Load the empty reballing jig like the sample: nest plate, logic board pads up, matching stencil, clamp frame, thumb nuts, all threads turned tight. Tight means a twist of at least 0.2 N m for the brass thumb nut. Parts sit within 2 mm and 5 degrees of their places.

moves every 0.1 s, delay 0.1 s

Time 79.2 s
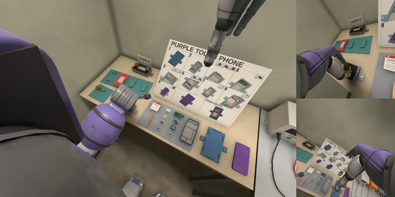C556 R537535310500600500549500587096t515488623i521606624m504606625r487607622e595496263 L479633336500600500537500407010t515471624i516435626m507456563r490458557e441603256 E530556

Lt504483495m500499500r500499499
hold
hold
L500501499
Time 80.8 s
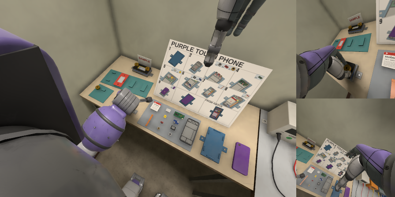C556 R537535310500600500549500587096t515488623i521606624m504606625r487607622e595496263 L479636335500600500536500407011t517471624i516435626m507455563r490457556e441602255 E530556

L500501500500558499500
L500501500500559499500
L501501499500560499500t501484496i502516495
L501500499500556499500
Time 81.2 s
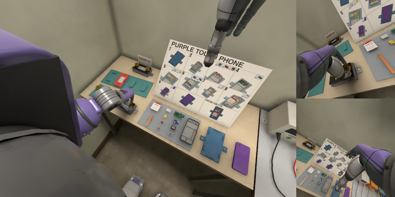C556 R537535311500600500549500587096t515488623i521606624m504606625r487607622e595496263 L480637336499600500448500414011t517471624i516435625m507455563r490457556e405580273 E530556

L500500501499533499500
L499500501499512499500
L500500500
L500500500500500500500
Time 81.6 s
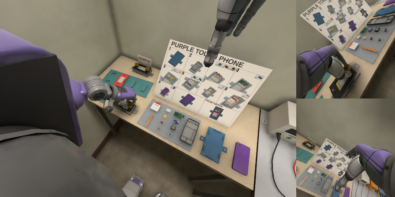C556 R537535310500600500549500587096t515488623i521606624m504606625r487607622e595496263 L480637336500600500418500443011t517472625i516436625m507455563r490457556e399568284 E530556

Lt499488497i501510497
Lt498493498i500506498
Lt499494499i500505499
Lt500498500i500502500
Lt501500500i501500500
Lt501501500i501500500
Lt501501500i501499500
Lt500502500i500498500
Lt500503500i500497500
hold
